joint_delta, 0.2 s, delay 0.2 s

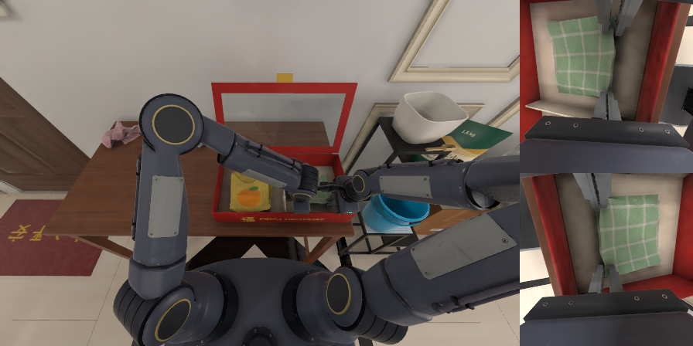R joints 13 12 2 133 -30 21 -78, 361 -251 34, 24 11 -96, 97 -1 24, 9. L joints -28 54 32 105 -67 49 10, 361 -136 34, 24 -12 -96, -97 1 -24, 2. Torso joints 427. Base. Head 0 54. Camera 45 -1 651, 58 0 -81, 0 -100 0

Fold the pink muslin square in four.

R516488511505522505475520 L505499513501506510501528 B500500500 E500500
